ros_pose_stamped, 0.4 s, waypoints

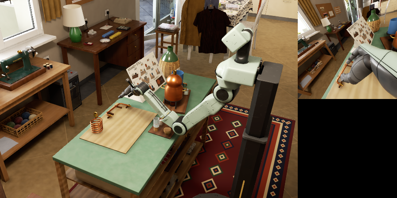R 810 -132 211, 74 18 -65, 16 -98 -8, 27, tips 20 24 149, 20 88 150, 8 53 90, -13 48 80. Base. Camera -153 1449 1314, 37 -77 -52, -90 -44 1
pose: {position: {x: 0.8104, y: -0.1316, z: 0.2111}, orientation: {x: -0.906, y: -0.056, z: -0.414, w: 0.072}}
gripper: {position: 0.0269}
thumb: {thumb_x: 0.0198, thumb_y: 0.0244, thumb_z: 0.1488}
index: {index_x: 0.0198, index_y: 0.0882, index_z: 0.1497}
middle: {middle_x: 0.0081, middle_y: 0.0526, middle_z: 0.0897}
ring: {ring_x: -0.0135, ring_y: 0.0484, ring_z: 0.0802}
base: {forward: 0.0000, left: 0.0000, turn_left: 0.000}

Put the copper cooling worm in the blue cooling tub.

pose: {position: {x: 0.8361, y: 0.0138, z: 0.1903}, orientation: {x: -0.860, y: -0.193, z: -0.459, w: 0.112}}
gripper: {position: 0.0265}
thumb: {thumb_x: 0.0197, thumb_y: 0.0245, thumb_z: 0.1484}
index: {index_x: 0.0197, index_y: 0.0882, index_z: 0.1496}
middle: {middle_x: 0.0072, middle_y: 0.0527, middle_z: 0.0895}
ring: {ring_x: -0.0135, ring_y: 0.0483, ring_z: 0.0796}
base: {forward: 0.0002, left: 0.0000, turn_left: 0.000}
